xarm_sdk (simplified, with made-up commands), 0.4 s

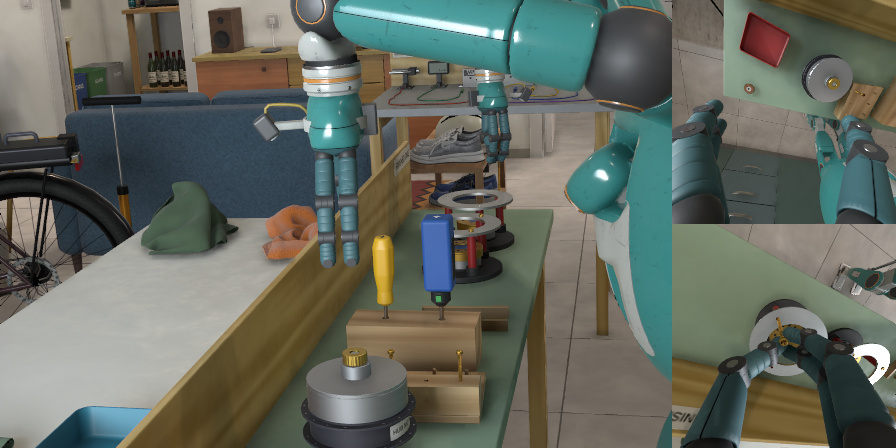R 254 -678 173, -2 12 -99, -29 95 12, 0, tips 0 -5 146, 12 7 146, -12 4 147. L 477 402 330, -1 0 -100, 0 -100 0, 126, tips 0 75 145, 12 -74 147, -12 -74 147. Base. Camera 385 1495 637, 9 -96 -26, -100 -7 -7
right.set_servo_cartesian([254.3, -678.2, 172.9, 173.3, 0.8, -163.1])
right.set_gripper_position(0)
right.move_thumb(0.0, -4.6, 145.7)
right.move_index(11.5, 6.8, 146.0)
right.move_middle(-11.5, 4.4, 146.9)
left.set_servo_cartesian([477.3, 401.7, 330.2, -179.9, 0.3, 0.1])
left.set_gripper_position(850)
left.move_thumb(0.0, 75.1, 145.4)
left.move_index(11.5, -74.0, 146.6)
left.move_middle(-11.5, -74.0, 146.6)
base.move(0.0, 0.0, 0.0)

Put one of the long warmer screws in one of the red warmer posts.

right.set_servo_cartesian([255.3, -677.9, 167.1, 173.3, 0.8, -163.1])
right.move_thumb(0.0, -0.5, 144.0)
right.move_index(11.5, 4.2, 145.3)
right.move_middle(-11.5, 1.9, 146.0)
left.set_servo_cartesian([477.2, 401.9, 330.5, -179.9, 0.3, 0.1])
